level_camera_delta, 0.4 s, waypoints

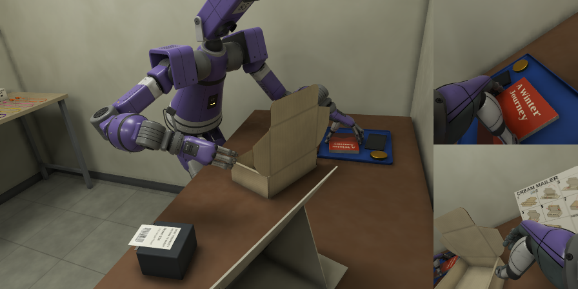R -19 421 814, 65 54 54, 64 0 -77, 45, tips 15 17 124, 21 77 126, 4 77 125, -13 77 122. L 452 596 1149, 3 100 -1, -95 3 30, 96, tips 15 18 121, 21 -107 124, 4 -110 123, -12 -107 121. Base. Camera 611, -5 43 90, 99 11 0

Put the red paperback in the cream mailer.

R500500500500500500499t500500500i500501500m500501500r500500500 L500501500500500500495t500467506i500515504m500507501r500506502 B500500500
